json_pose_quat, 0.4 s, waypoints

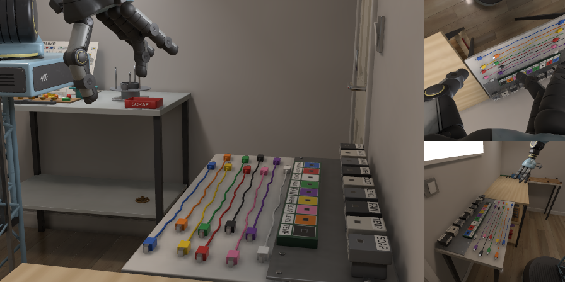R 473 -371 293, 20 16 -97, 41 88 24, 104, tips 0 -69 176, 30 123 158, 0 58 178, -30 123 158. Base. Camera 799 -1277 394, -17 96 -22, 98 17 0
{"arm": {"position": [0.473, -0.371, 0.293], "rotation": [0.081, 0.221, 0.967, 0.103], "gripper": 0.104, "thumb": [0.000, -0.069, 0.176], "index": [0.030, 0.123, 0.158], "middle": [0.000, 0.058, 0.178], "ring": [-0.030, 0.123, 0.158]}, "base": [0.000, 0.000, 0.000]}

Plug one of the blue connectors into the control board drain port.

{"arm": {"position": [0.473, -0.369, 0.292], "rotation": [0.080, 0.228, 0.964, 0.110], "gripper": 0.074, "thumb": [0.000, -0.056, 0.176], "index": [0.030, 0.125, 0.157], "middle": [0.000, 0.039, 0.178], "ring": [-0.030, 0.125, 0.157]}}
